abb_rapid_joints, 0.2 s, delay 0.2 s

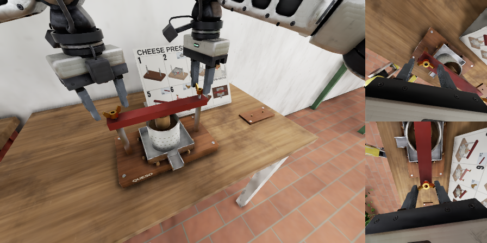R joints 108 8 -87 67 -75 102 -69, 485 -6 215, 0 0 -100, 77 64 0, 42. L joints 118 53 -92 115 -66 101 117, 365 202 209, 0 0 -100, 80 -59 0, 58. Torso joints 310. Base. Head 6 41. Camera 124 9 392, 75 8 -66, 10 -99 0
T_ROB_R: MoveAbsJ [108.3,7.8,-86.9,66.6,-75.2,102.0,-69.0], vmax, fine, tool0;
T_ROB_R: g_MoveTo 42.3;
T_ROB_L: MoveAbsJ [117.9,52.6,-92.2,114.5,-66.2,100.8,117.4], vmax, fine, tool0;
T_ROB_L: g_MoveTo 58.2;
Set_torso [310.3];
Set_base [0.0,0.0,0.0];
Set_head [5.8,41.0];

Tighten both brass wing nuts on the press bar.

T_ROB_R: MoveAbsJ [108.2,8.1,-87.8,67.4,-75.0,101.0,-57.1], vmax, fine, tool0;
T_ROB_R: g_MoveTo 32.4;
T_ROB_L: MoveAbsJ [117.5,52.8,-92.4,114.9,-66.7,100.4,117.4], vmax, fine, tool0;
Set_base [-0.1,0.0,0.0];
